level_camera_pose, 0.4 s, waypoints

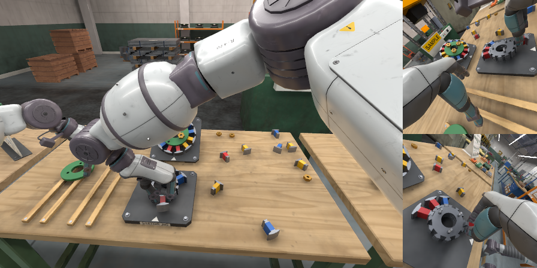R -115 457 371, 4 100 -3, 100 -4 2, 0, tips 22 43 152, 24 71 155, 9 55 78. L -330 442 506, 1 100 1, -81 1 -59, 119, tips 21 14 152, 30 -128 154, 5 -130 154. Base. Head 4 32. Camera 519, 0 53 85, 100 0 0
R471614343504600497600496502000t500500500i500500500m500500500 L418611377501600501419501441119t500500500i500500500m500500500 B500500500 E500500

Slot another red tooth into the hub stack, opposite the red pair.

R471616343504600495600496502000t506534485i507464482m500499500 Li500498499
